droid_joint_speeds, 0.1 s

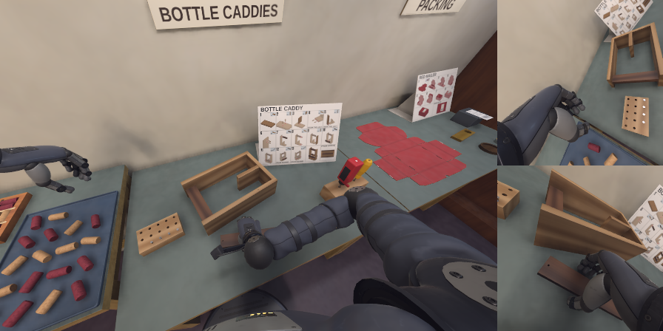R joints 50 29 -103 126 5 -93 107, 351 -40 21, 2 9 -100, 100 -6 2, 59, tips 15 10 125, 21 84 125, 4 84 125, -13 85 121, -28 86 109. L joints 69 85 -56 115 94 -67 0, 471 360 314, 0 0 -100, -88 48 0, 25, tips 15 -27 124, 21 -66 125, 4 -67 125, -13 -67 121, -27 -69 109. Torso joints 741. Base. Head -12 47. Camera 128 -16 652, 67 -14 -73, -21 -98 0

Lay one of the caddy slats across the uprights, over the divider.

[-0.02, 0.00, -0.01, -0.03, -0.03, 0.03, 0.01, 0.38, 0.000, 0.000, 0.000, 0.000, 0.000, 0.000, 0.000, 0.000, 0.000, 0.000, 0.000, 0.000, 0.000, 0.000, 0.000, 0.00, 0.00, 0.00, 0.00, 0.00, 0.00, 0.00, 0.74, 0.000, 0.000, 0.000, 0.000, 0.000, 0.000, 0.000, 0.000, 0.000, 0.000, 0.000, 0.000, 0.000, 0.000, 0.000, 0.000, 0.000, 0.000, 0.00, 0.00, 0.00]
